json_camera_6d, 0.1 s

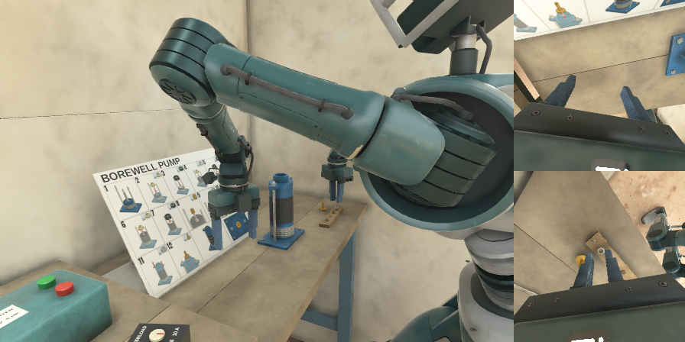R 287 99 1136, 3 97 23, 54 17 -82, 22. L -48 156 727, 2 97 23, 81 -15 56, 82. Base. Camera 410, -3 -98 -22
{"right": {"position": [0.287, 0.099, 1.136], "rotation": [0.842, -0.146, 0.519, 0.539, 0.175, -0.824], "gripper": 0.022}, "left": {"position": [-0.048, 0.156, 0.727], "rotation": [-0.585, -0.172, 0.793, 0.811, -0.153, 0.565], "gripper": 0.082}, "base": [0.000, 0.000, 0.000]}

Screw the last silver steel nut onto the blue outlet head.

{"right": {"position": [0.288, 0.101, 1.135], "rotation": [0.781, -0.166, 0.602, 0.624, 0.167, -0.764], "gripper": 0.022}, "left": {"position": [-0.048, 0.156, 0.727], "rotation": [-0.585, -0.172, 0.793, 0.811, -0.153, 0.565], "gripper": 0.082}, "base": [0.000, 0.000, 0.000]}
